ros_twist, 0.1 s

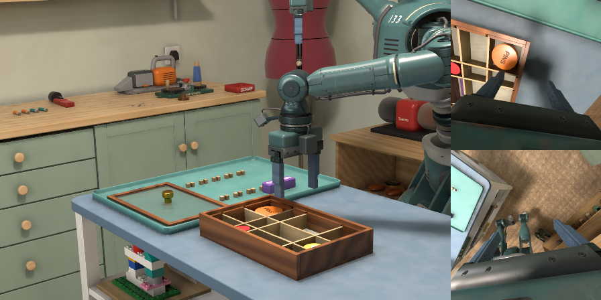R 355 -217 322, 0 0 -100, 0 -100 0, 110. L 380 475 77, 0 1 -100, -74 -68 0, 85. Base. Camera 412 1850 495, 8 -97 -24, -100 -7 -3

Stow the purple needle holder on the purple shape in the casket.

right_twist: {linear: {x: 0.000, y: 0.000, z: 0.000}, angular: {x: 0.00, y: 0.00, z: 0.00}}
right_gripper: {position: 0.110}
left_twist: {linear: {x: 0.044, y: -0.271, z: 0.001}, angular: {x: -0.02, y: -0.04, z: 0.04}}
left_gripper: {position: 0.108}
cmd_vel: {linear: {x: 0.000, y: 0.000}, angular: {z: 0.00}}
